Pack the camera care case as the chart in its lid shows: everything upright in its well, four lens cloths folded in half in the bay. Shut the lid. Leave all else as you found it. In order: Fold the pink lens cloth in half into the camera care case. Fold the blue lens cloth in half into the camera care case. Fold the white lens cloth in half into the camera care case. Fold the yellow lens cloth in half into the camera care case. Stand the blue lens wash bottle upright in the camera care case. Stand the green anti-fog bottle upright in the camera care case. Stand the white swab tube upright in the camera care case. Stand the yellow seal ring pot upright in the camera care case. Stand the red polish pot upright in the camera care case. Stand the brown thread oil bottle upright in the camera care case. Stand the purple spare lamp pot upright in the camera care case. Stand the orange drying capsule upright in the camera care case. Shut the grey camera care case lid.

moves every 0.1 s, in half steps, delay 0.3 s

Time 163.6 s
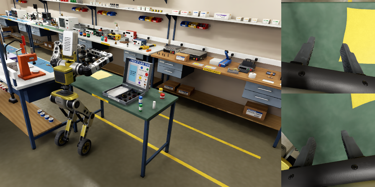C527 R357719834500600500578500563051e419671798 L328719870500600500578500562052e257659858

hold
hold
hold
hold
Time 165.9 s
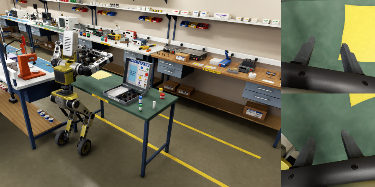C527 R359719834500600500579500562051e420671797 L330719871500600500579500561052e259659860

R543530562500492500500 L534530555500494500500
R548536568500492500500 L539534561500492500500
R551538574500492500500e491522515 L540538565500490500500e560526510
R553542577502492499500e485518520 L541542567502492499500
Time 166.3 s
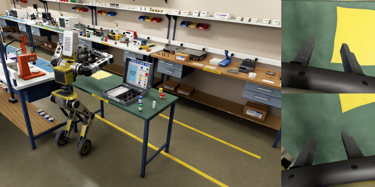C527 R365723843500600500577500564051e420675798 L335723879500600500577500564052e265662862

R552544575502492499500 L543544566502492499500
R548546573502492499500 L541548562502492499500
R547548569502492499500 L538548560502492499500
R540546559502492499500 L532546551502494499500
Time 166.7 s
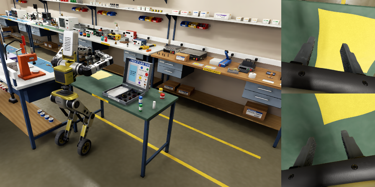C527 R374730857500600499573501568051e418681801 L342730891500600499573501569052e278668864

R533546549502494499500 L528546542502494499500
R523546536502496499500 L520546530
R513548523 L514548520500498500500
R506550513 L507550510
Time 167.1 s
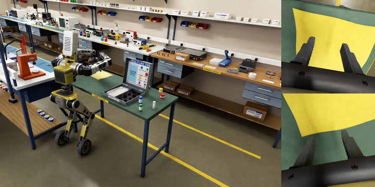C527 R386741873500600499568500573051e413687807 L352741905500600499568500573052e293680864

R502552505 L503554503
R500550500e500518500 L500550500502500499500
R498544501 L500542500
R498530501 L498530501
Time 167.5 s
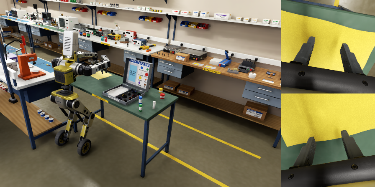C527 R390752879500600500567500574051e410693810 L355752910500600499567501575052e302690862

R500518500 L500518500
R502508499 L500510500
R500506500 L500506500500500500497
R500504500
